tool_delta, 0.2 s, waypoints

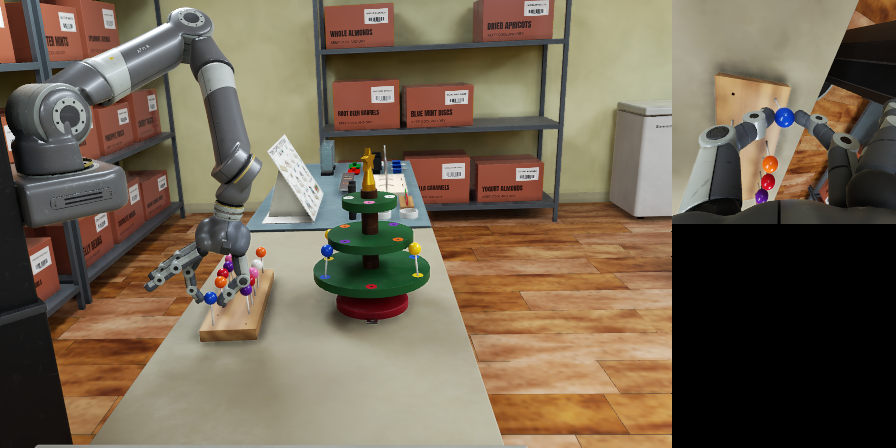R -286 485 1145, -27 96 -5, -95 -28 -17, 25, tips 0 -25 176, 30 124 157, 0 24 178, -30 124 157. Base. Camera 580, -1 28 96, 100 4 0

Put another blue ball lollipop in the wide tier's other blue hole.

R494503473500501498484t500504498i500492506m500492497r500493506 B500500500
